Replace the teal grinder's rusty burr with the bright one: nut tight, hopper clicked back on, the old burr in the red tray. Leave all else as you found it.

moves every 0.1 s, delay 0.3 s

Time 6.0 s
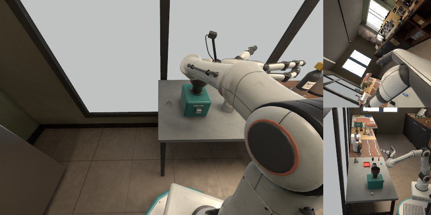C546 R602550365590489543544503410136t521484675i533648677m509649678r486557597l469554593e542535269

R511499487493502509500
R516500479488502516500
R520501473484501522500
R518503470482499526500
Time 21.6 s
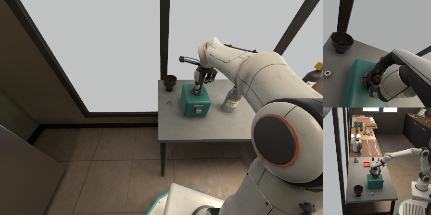C546 R553614404499600499540501592045t521532677i534599678m509599678r486557594l469556585e544535270

Rt502523494i498488497m499488496l501500496
Rt503525493i498487497m499487496r500500496
Rt503526493i498486497m500485495r500500496l501501496
Ri499486497r500500496
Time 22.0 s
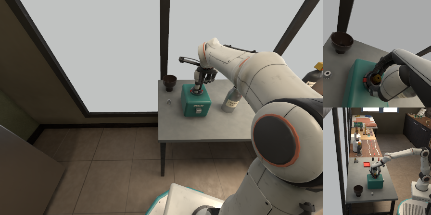C546 R553614404499600499540501592043t521534676i534598678m509599678r486557592l470556583e544535270

R501496499m500484495r500501496l501501497
R500491499500500500500r500501496l500501497
R500483499
R500476499r499501496l500501497
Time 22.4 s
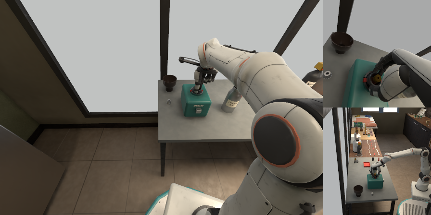C546 R553614404499600499540501592042t521535676i534598678m509599678r486557587l470557578e544535270

R501473499
R501474499r499501497l500501497
R501480499
R500487499r500502498l500501498
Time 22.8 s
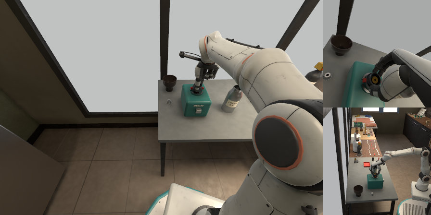C546 R553607404499600499540501592042t521535676i534597678m509599678r486558583l470558575e544535269

R500493499
hold
Rr499502499
hold
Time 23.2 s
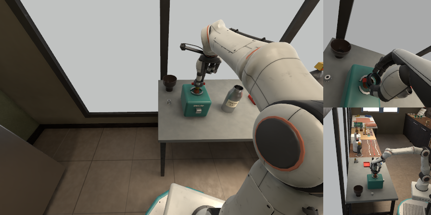C546 R553600404499600499540501592042t521535676i534597678m509599678r486559580l469559572e544535268

R501497498
R504492495500502500500
R509487489500505500500
R518485478500509499500
R526488468500511499500
R532496461500513499500
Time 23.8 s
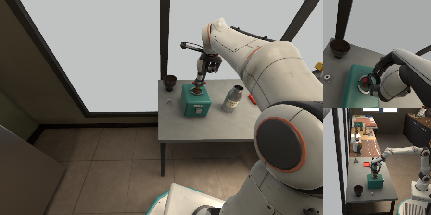C546 R554598403499600499542501591042t521535676i534597678m509599678r485561579l469560572e544535268

R535506458500513499500
R534518459499513499500
R531527462499512499500
R527536468499510499500
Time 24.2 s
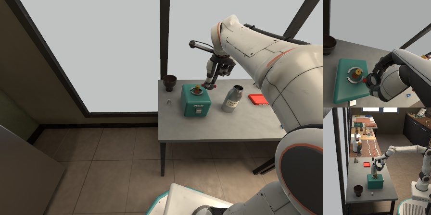C546 R565595389500600500557500582042t521535676i534597678m509599678r485561579l469560572e545533258

R523543472499509499500
R518549477499508499500
R514551482499506499500
R509549488499504499500
